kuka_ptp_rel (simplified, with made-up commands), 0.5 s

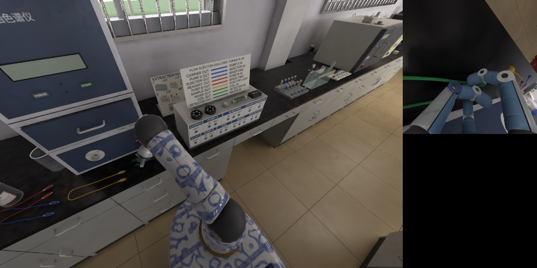R joints -20 57 -19 87 62 55 -127, 575 195 3, -3 51 -86, -2 86 51, 13, tips 0 28 103, 8 0 128, -8 0 128. Torso joints 545. Base. Head -30 47. Camera 9 111 750, 59 -34 -73, -50 -87 0

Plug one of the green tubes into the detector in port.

PTP_REL {A1 -5.98, A2 -10.88, A3 -5.44, A4 6.96, A5 2.37, A6 -3.40, A7 15.08}
GRIP(13.4)
